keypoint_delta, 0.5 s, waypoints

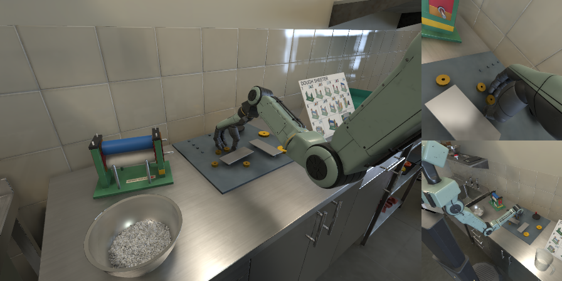R 62 419 768, 0 100 0, -81 1 59, 36, tips 20 28 148, 27 84 150, 6 84 149, -16 85 146. Base. Camera 448, -1 45 89, 100 2 0

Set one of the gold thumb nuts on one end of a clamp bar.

R500500500480500515520500486t501522496i500486498m500490499r500489500 B500500500
